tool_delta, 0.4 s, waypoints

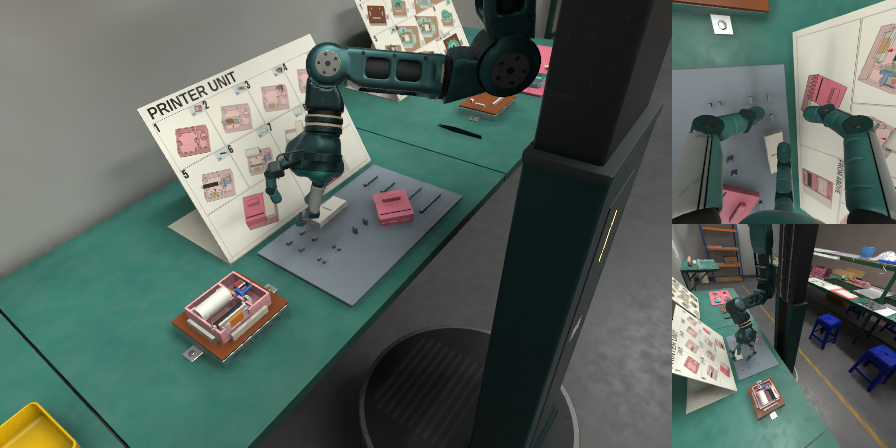R -107 506 707, -40 91 13, -25 -24 94, 52, tips 0 -34 152, 30 17 152, -30 17 152. Base. Camera 590, -5 62 79, 100 7 0

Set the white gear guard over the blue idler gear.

R474518500515485554501t500500500i500500500m499500500
